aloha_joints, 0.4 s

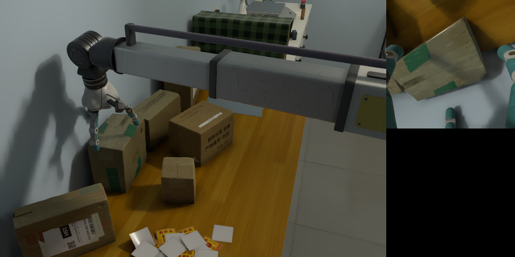R joints 7 221 214 -10 -88 -42, 924 -147 198, 2 -17 -99, 82 57 -8, 142, tips 0 -79 147, 69 39 147, -69 39 147. Torso joints 700. Camera 403 592 724, 29 -80 -52, -94 -33 -1
[0.120, 0.221, 0.214, -0.168, -1.533, -0.732, 1.00, 0.000, -0.079, 0.147, 0.069, 0.039, 0.147, -0.069, 0.039, 0.147, 0.700]

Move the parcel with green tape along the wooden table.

[0.119, 0.221, 0.214, -0.169, -1.533, -0.732, 1.00, 0.000, -0.079, 0.147, 0.069, 0.039, 0.146, -0.069, 0.039, 0.146, 0.674]
